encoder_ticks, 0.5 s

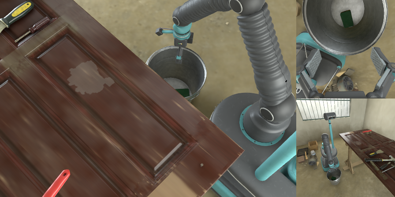R joints 4 33 119 0 35 141, 513 -30 395, -11 1 -99, 56 -82 -7, 96. Torso joints 155. Camera 0 769 1892, 28 -33 -90, -71 -70 4
2092,2420,3396,2054,2445,3656,96,155

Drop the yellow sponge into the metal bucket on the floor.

done
